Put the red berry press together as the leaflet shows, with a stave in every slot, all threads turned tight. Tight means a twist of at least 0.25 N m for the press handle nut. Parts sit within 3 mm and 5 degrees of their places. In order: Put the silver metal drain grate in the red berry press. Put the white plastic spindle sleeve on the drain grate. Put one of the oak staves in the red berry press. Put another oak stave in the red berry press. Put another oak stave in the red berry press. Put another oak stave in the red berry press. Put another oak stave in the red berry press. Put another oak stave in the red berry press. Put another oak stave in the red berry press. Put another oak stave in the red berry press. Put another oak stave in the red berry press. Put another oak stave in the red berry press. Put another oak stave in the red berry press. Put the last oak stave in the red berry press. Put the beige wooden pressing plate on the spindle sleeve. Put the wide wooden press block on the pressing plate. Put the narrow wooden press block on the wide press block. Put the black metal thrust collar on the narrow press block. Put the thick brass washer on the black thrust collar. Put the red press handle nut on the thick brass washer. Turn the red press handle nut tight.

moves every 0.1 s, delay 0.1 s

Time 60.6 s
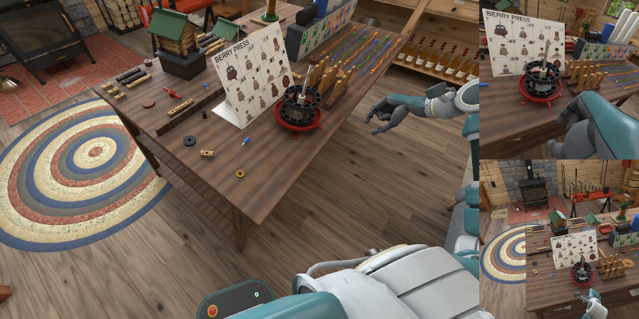C555 R599609355463593499491497600018t515524624i515569625m507544574r490540566l478540560e608598258

B496481509
B496478510
B495475512
B495472513
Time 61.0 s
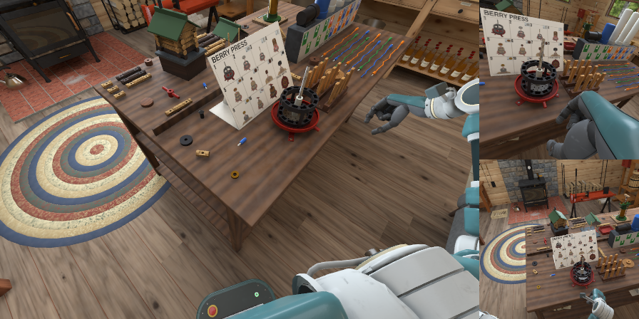C555 R599609355462593499491497600018t515524624i515569625m507544574r490540566l478540560e607598257

B495469515
B495467516
B494464518
B493461519
